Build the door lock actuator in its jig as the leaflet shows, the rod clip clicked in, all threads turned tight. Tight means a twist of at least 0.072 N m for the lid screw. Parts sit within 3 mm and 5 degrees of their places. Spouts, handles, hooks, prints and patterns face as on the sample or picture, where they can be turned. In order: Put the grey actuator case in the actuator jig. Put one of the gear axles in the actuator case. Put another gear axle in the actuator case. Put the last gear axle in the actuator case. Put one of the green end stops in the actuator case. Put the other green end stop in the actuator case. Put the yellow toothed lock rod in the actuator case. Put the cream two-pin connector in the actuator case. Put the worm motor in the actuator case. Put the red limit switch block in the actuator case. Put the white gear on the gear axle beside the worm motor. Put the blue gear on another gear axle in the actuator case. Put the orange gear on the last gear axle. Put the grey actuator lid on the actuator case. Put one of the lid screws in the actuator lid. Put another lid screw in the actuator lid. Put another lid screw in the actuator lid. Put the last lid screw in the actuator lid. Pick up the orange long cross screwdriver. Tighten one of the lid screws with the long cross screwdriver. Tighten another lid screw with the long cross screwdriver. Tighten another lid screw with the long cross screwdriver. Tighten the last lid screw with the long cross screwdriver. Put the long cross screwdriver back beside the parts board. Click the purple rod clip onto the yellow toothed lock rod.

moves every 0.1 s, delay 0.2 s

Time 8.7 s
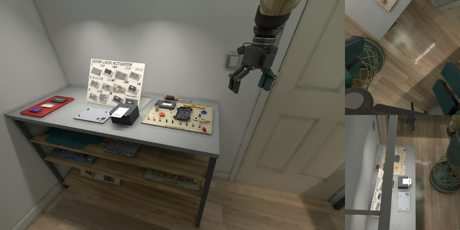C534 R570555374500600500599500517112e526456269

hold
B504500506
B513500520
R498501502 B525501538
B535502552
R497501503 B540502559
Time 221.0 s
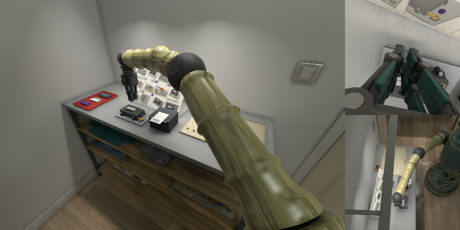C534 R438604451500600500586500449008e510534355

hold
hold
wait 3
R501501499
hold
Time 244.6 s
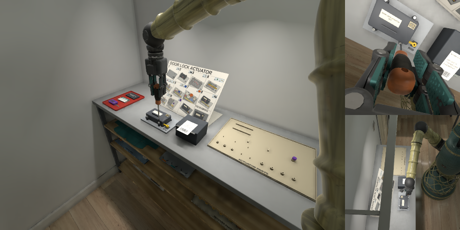C534 R483571406501600500593499464031e557475318

R494500499499443500500e523522522
R493500498499443500500e521521521
R494500498499444500500e519522519
R495500496500444500500e518522518
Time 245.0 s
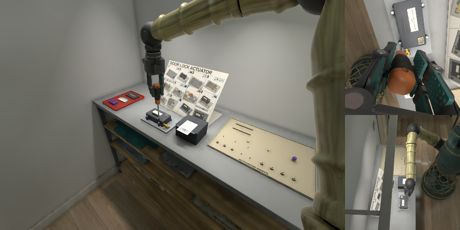C534 R480571406500600501589500546031e568484328

R495500495500444500500e517522517
R497499494499445500500e515520515
R498500495499451500500e513518513
R499500496499460500500e511515510
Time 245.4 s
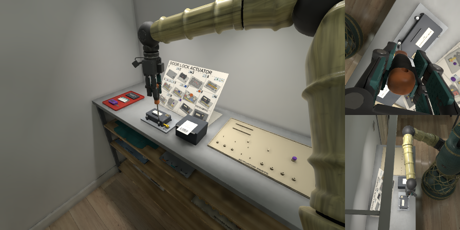C534 R478570405500600501525499597031e576494336

R499500497500477500500e506509506
R499499498500492500500
R499500499
hold
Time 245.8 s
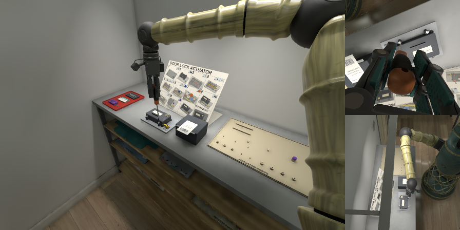C534 R478571403499600500478500597031e580500340

R500500500500500500500
hold
R499499498500494500500
R499500497500482499500
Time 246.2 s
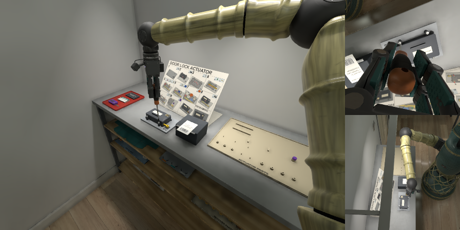C534 R478571403499600500477500597031e580500340

R500501496500472499500
R501502495500465500500e509514508
R502501494500464500500e511516509
R502501496500467500500
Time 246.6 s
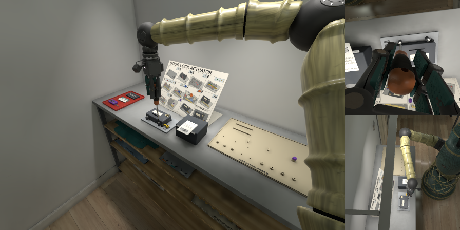C534 R478571402500600500449500586031e582502341

R501502497499477500500
R500506498499490500500
R499507501500507500500
R498504502501525500500e495493497
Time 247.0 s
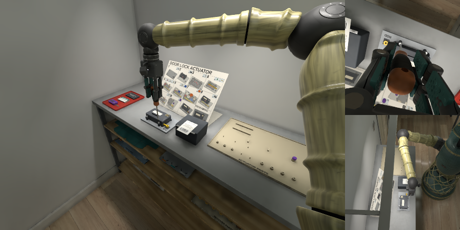C534 R479572400500600500418500558031e585507344

R498503503501539500500e492488494
R498503505500549500500
R499503506500553500500e486481489
R500503506500555499500e485481488
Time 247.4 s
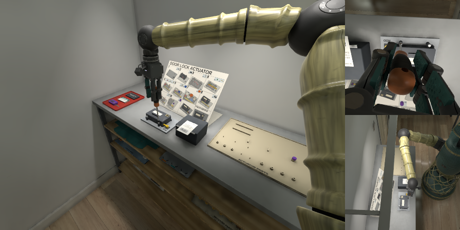C534 R478573401499600500449500586031e584505343

R501503506500555499500e484481487
R502503505500555499500e484480486
R503503504500554499500e483479485
R505503503500555499500e482479484
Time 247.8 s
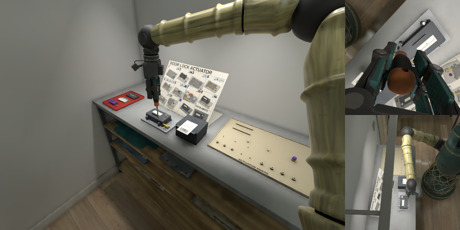C534 R478573404499600500526500596031e578496338

R505503502500555499500e481479483
R506503502500555499500e480479482
R506503501500555499500e478479481
R506503500500555499500e476479479
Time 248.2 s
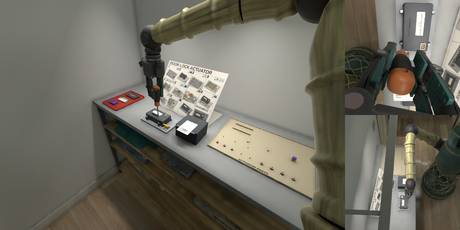C534 R480573406499600500588501548031e571488331

R506503498500555498500e473479478
R505503497500555498500e470480477
R505503496500555498500e467480476
R505502495500555498500e465482475
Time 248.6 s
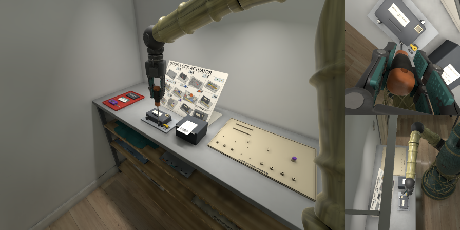C534 R482573405499600500595501469031e563479323

R504502495499555498500
R503502494499555499500
R502502495499543498500
R501502497499522498500
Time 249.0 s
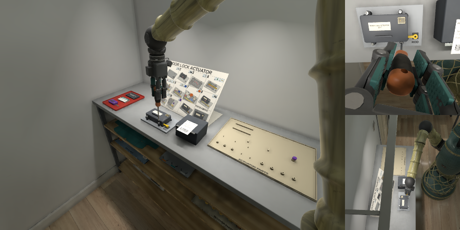C534 R484573404499600501543501410031e550471312

hold
hold
R501502499
R499502499499499499500e502502504
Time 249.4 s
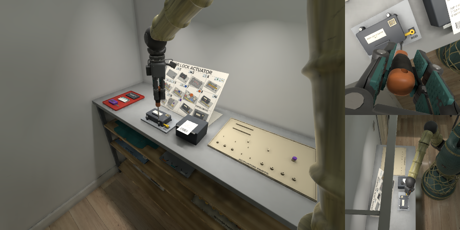C534 R484573403499600501516501401031e541468306

R498501501499496499500
R499498502499495499500
R500494501499498500500
R499492500500491500500
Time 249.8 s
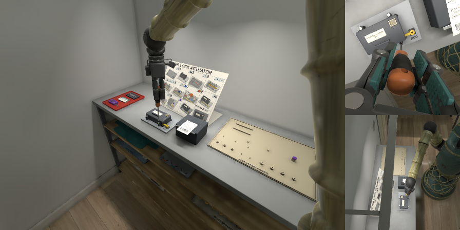C534 R484573403500600500519500402031e541469307

R499494501500476500500
R499499503499462500500e528509518
R499501505499452500500
R498500504500447500500e534516525
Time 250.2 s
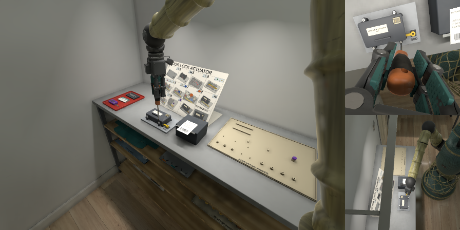C534 R483571404501600500544500410031e545469309

R496499502500445501500e533518524
R495500502499445500500e529519524
R495500502499446500500e526520524
R495500501499446500500e525521522
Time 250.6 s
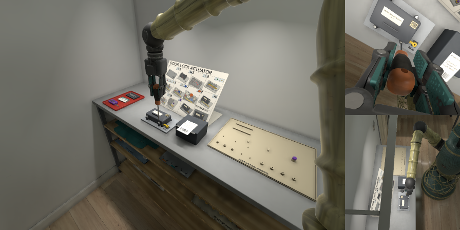C534 R482571405500600500595500468031e559476319

R495500499500445500500e523522520
R496500498500445500500e521521519
R496500497499445500500e519521518
R496500497499445500500e517521517
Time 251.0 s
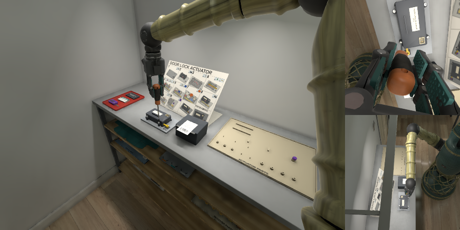C534 R480571405500600501588499548031e569485329

R497500497499445500500e516522516
R498499496500445500500
R499500495500445500500e515521515
R499500495500445500500e514522515
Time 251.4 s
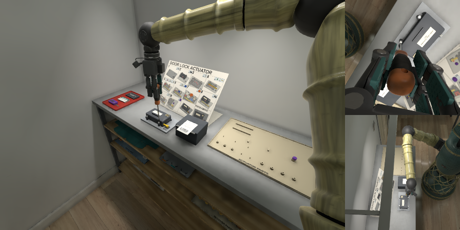C534 R479571404500600500525500597031e577494336

R501500496499445500500e513521514
R501500496499445499500e512520512
R502499496500446499500e511520512
R502500496500445500500e511520511
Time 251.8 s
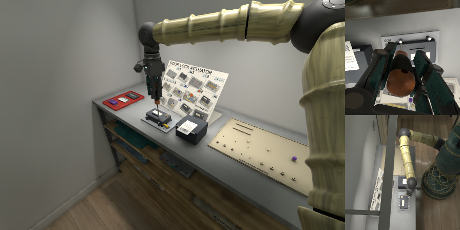C534 R479571402499600500445500584031e583503342

R503500497499444500500e511520510
R504500498499448499500
R503500499500456499500e506515507
R502500499500469500500
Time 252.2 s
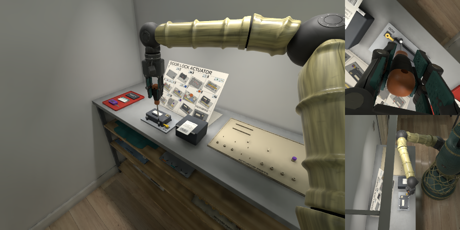C534 R480571401500600500401500517031e588512347

R501500500500485500500
hold
hold
hold
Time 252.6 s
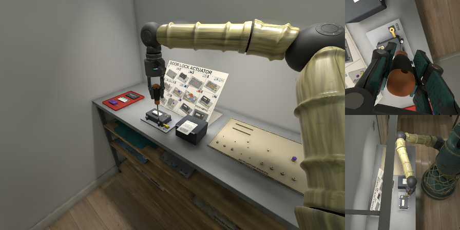C534 R481571401500600500402500480031e590516349

R501501498500497500500
R501503496500494500500
R500506497
R499507499500502500500
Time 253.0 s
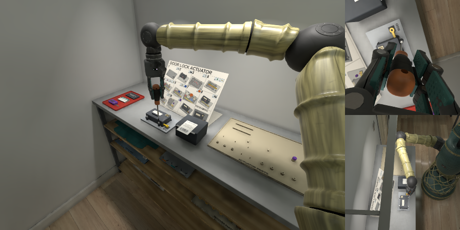C534 R482571400500600500403500477031e590516349

R498505500500519500500e498498500
R496501499500536500500e495491496
R495501500500547501500e492485493
R494501501500552500500e490482491
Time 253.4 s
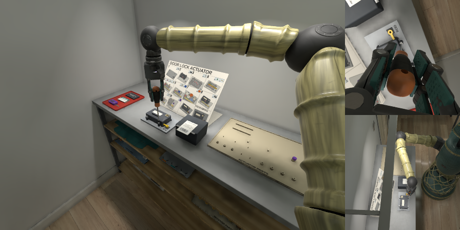C534 R481574400500600500400500494031e590517349

R495501502500554501500e489481491
R495501503500554500500e489480490
R496501503500555500500e487480490
R497501504500556500500e487480489
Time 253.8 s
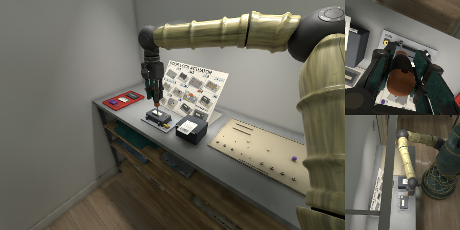C534 R479573400500600500424500565031e586509345

R498501505500557500500e486480488
R500501505500557500500e485479487
R501501505500557500500e483478486
R502501504500557499500e483479485
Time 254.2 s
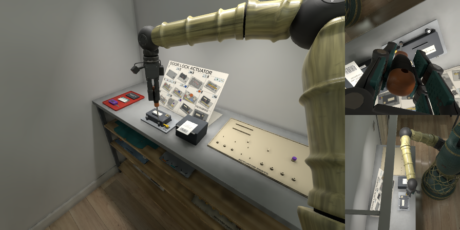C534 R478574403499600500498500600031e581500341

R503501504500557499500e481479484
R504501503500558500500e480478482
R505501502500559499500e479477481
R505501501500560499500e476477480
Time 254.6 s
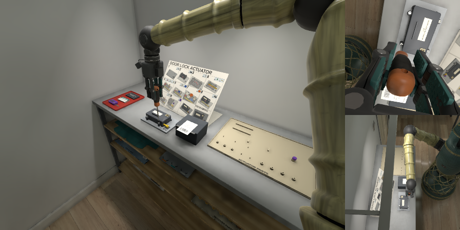C534 R479574405499600500574500567031e574491334

R505501500500559499500e474477478
R505501498500559499500e471478477
R505501497500559499500e469479476
R505501496499560499500e466480475
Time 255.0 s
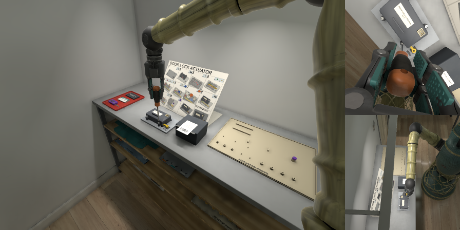C534 R481574405499600501599501484031e565481325

R504501495499560499500e463481474
R503501494499559499500e460483474
R502501495499551498500e462488478
R500501497499527498500
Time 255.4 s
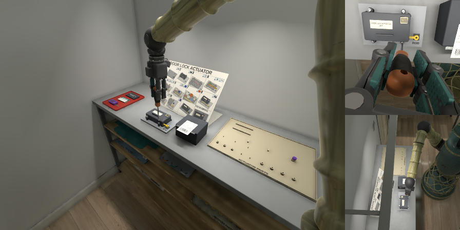C534 R483574404499600501549501413031e552472314

R500501498
hold
hold
R499500500499498499500
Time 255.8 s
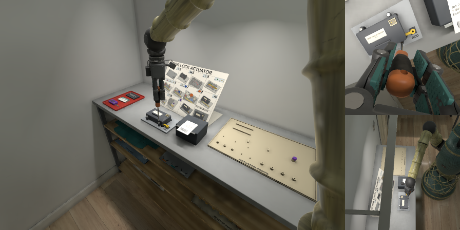C534 R484574403499600501515501401031e543469308

R498499501499494499500
R498496502499487499500
R498493502499478500500
R498494502500462500500e527509516
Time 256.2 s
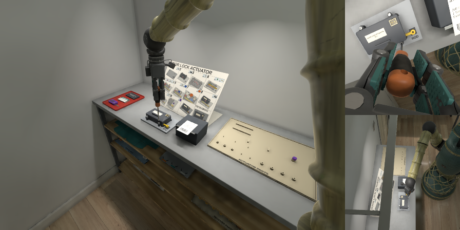C534 R483574403500600500521500402031e543469309

R497497503500448500500e535514523
R496500503499441500500
R495500502499440500500e534520526
R495500500500440500500e532521525
